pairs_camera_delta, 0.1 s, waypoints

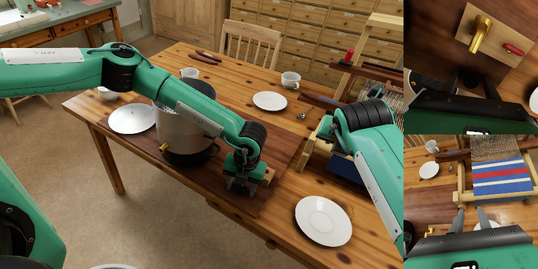R 344 20 624, 31 20 93, 86 36 -36, 32. L 118 165 753, -1 74 68, 94 24 -25, 58. Base. Camera 661, 0 -73 -68

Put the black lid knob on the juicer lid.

R: position x=+0 y=-1 z=+0 rotation rx=+0.0 ry=+0.5 rz=+0.3 | L: position x=+0 y=+0 z=+0 rotation rx=+0.1 ry=+0.2 rz=+0.7 grip=-40 | base forward=+0 left=+0 turn_left=+0.0
